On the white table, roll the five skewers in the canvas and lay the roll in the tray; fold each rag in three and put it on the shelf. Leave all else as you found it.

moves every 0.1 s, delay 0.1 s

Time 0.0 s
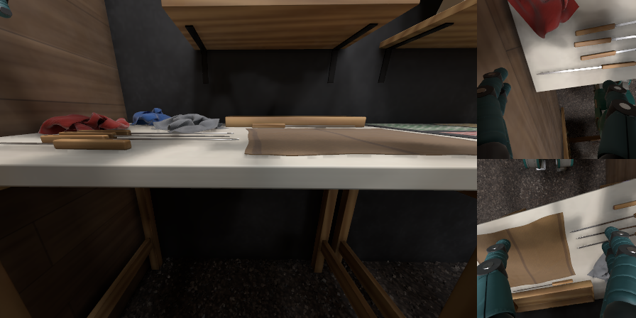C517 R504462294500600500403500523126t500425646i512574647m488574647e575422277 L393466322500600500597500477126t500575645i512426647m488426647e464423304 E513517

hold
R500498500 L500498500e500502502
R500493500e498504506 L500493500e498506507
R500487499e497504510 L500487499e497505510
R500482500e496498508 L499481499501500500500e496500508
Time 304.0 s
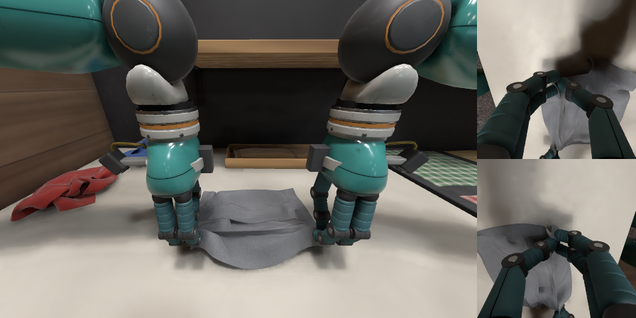C525 R533550291499600498501498400000t500493646i512505646m488504647e606494272 L483550291500600498499502600000t500510646i512496648m488496647e409483281 E500525

R501500488 L500500490
R501499490 L500499491
R500498492 L500498494
R500495497 L500496497
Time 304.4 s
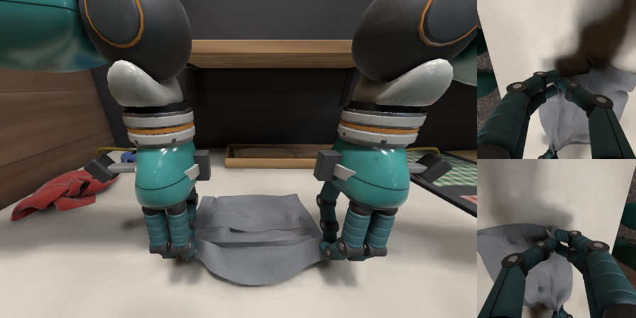C525 R533549287499600498501498400000t500493646i512505646m488504647e607494272 L483549287500600498499502600000t500510646i512496648m488496647e409483280 E500525

R500493502 L500494501
R500491506 L500493504
R500492508 L500494506
R500494510 L500495507
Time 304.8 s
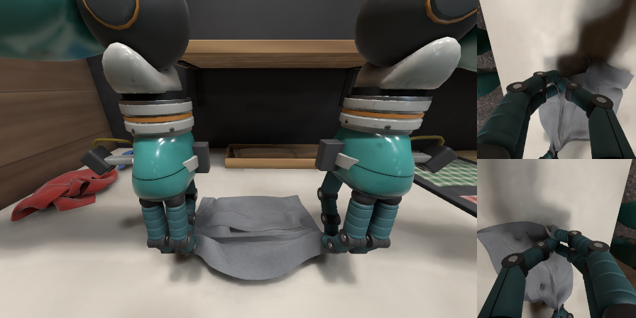C525 R533545290499600498501498400000t500493646i512505646m488504647e606492273 L483546289500600498499502600000t500510646i512496648m488496647e409481281 E500525

R500496511501500500500 L500497508501500500500
R500498512503500500500 L500498509502500500500
R500499512503500500500 L500499510503500500500
R500500512502500500500 L500500510503500500500
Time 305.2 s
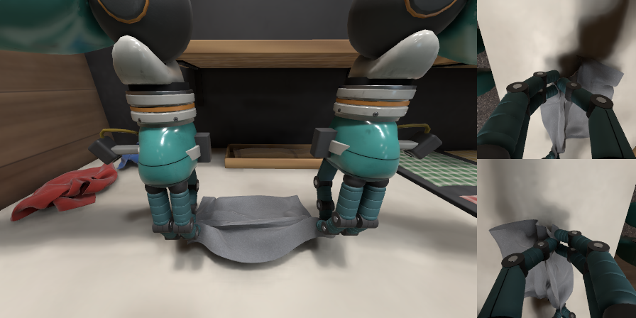C525 R533544295499600501501501400000t500493646i512505646m488504647e606491273 L483545293500600501499499600000t500510646i512496648m488496647e409480281 E500525

R500500512502500500500 L500501510502500500500
R501503512502500500500 L500502509502500500500
R501505511502500500500 L500504509502500500500e501497501
R500507510502500500500 L500506508502500500500
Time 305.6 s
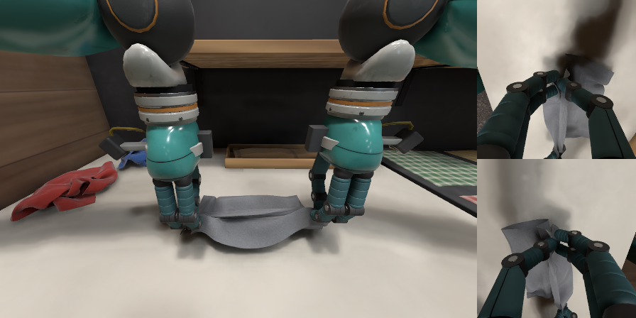C525 R533546301499600504501504400000t500493646i512505646m488504647e605491274 L483547298500600504499496600000t500510646i512496648m488496647e410480281 E500525

R500508510502500500500 L500506507502500500500
R500509509502500500500 L499508507502500500500
R500508509502500500500 L499508507502500500500
R499509509502500500500 L500508507502500500500
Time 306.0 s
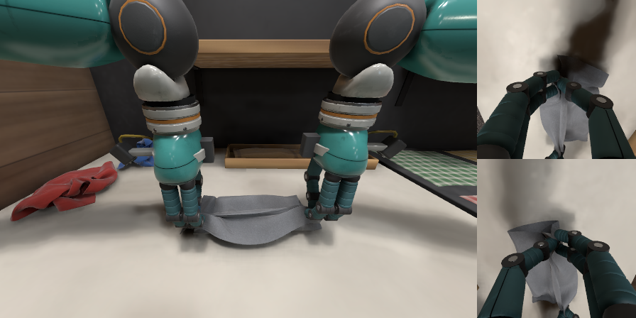C525 R533549305499600507501507400000t500493646i512505646m488504647e604492274 L483550301500600507499493600000t500510646i512496648m488496647e410481281 E500525

R500509509502500500500 L500507507502500500500
R500506507 L500506505
R500504505501500500500 L500504503501500500500
hold
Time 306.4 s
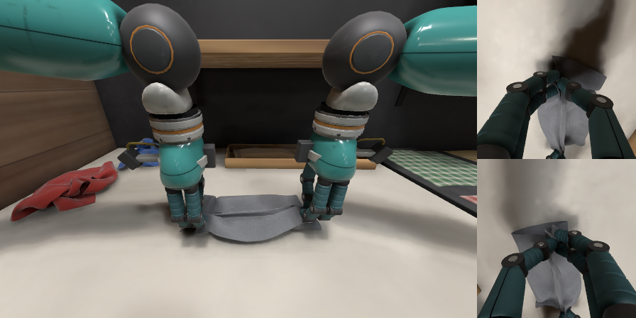C525 R533552308499600508501508400000t500493646i512505646m488504647e603493274 L483552303500600509499491600000t500510646i512496648m488496646e410482281 E500525

hold
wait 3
R500499500
hold
hold
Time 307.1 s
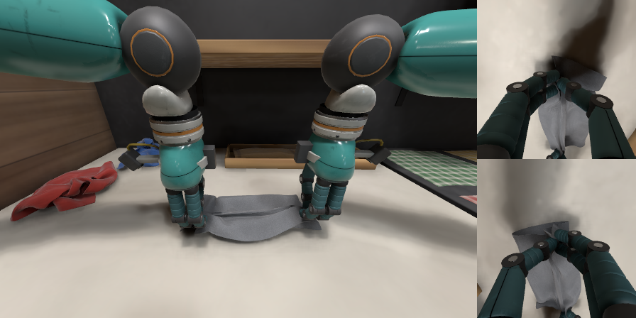C525 R533552308499600508501508400000t500493646i512505646m488504647e603493274 L483552303500600509499491600000t500510646i512496648m488496646e410482281 E500525

hold
Rt500522487i500484492m500483491 Lt500476486i500519489m500515491
R500501500t500505495i500499497m500499497 L500501500499500500500t500492494i500502496m500500497
R500501500499500500500t500486499i500516500m500517500 Lt500512499i500483499m500482500
R500501500t500479500i500522500m500519500 L500501500t500519500i500482499m500477501
Rt500477501i500523501m500523501 L500501501499500500500t500522501i500477500m500477501
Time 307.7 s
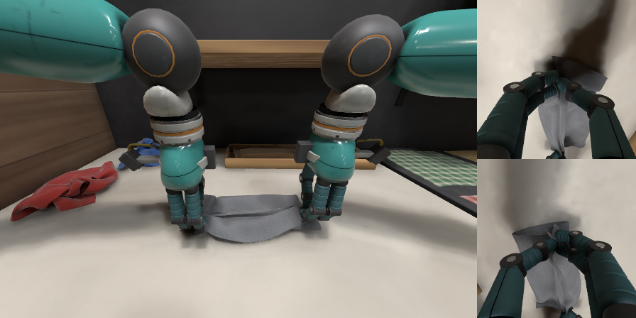C525 R533552308499600508501508400015t500483645i512516646m488515646e603493274 L483552303500600508499492600016t500518645i512486646m488484646e410482281 E500525

R500501500t500487501i500513501m500513501 Lt500512500i500486500m500487500
R500501500499500500500t500496500i500505500m500507500 L500501500t500504500m500496500
R500501500m500502500
R500501500 L500501500499500500500
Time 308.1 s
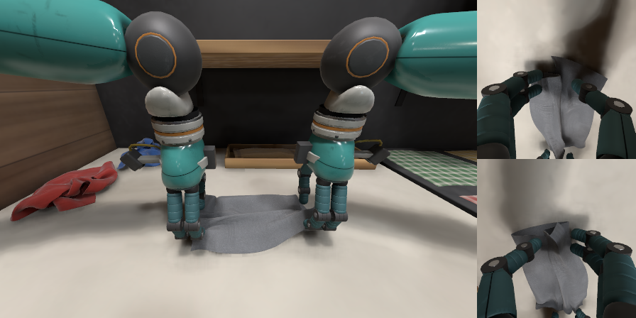C525 R533553308499600507501507400040t500471645i512528647m488528647e603494274 L483553303500600507499493600041t500530645i512472646m488472646e411483281 E500525

R500501500499500500500
hold
R500500500 L500501500499500500500
R500501499
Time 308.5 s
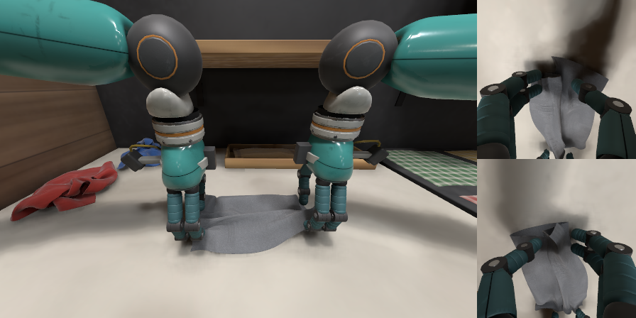C525 R533553308499600506501506400040t500471645i512528646m488528647e603494274 L483553303500600506499494600041t500529646i512472646m488472647e411483281 E500525

R500501500499500500500 L500501501
hold
R500500500
hold
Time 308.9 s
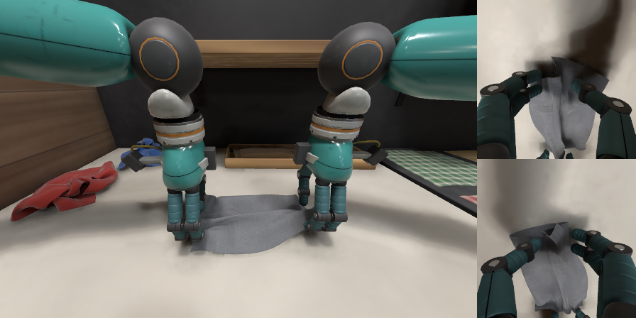C525 R533553307499600505501505400040t500471645i512528646m488528647e602494275 L483553303500600505499495600041t500529646i512472646m488472647e411483281 E500525

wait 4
L500499500
hold
hold
hold
R499498500 L501498499
